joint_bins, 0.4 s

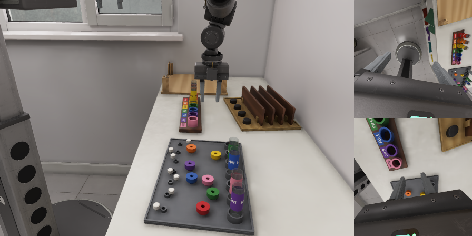R joints 52 80 -87 102 -57 -14 81, 328 -550 140, 0 0 -100, 47 -88 0, 41. L joints 133 -8 -133 106 -32 29 -158, 457 10 418, 0 0 -100, 0 -100 0, 110. Torso joints 907. Camera -478 -911 473, 77 47 -42, 52 -85 0

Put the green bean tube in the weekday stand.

104 160 117 120 169 148 91 94 128 128 128 128 128 128 128 255 128
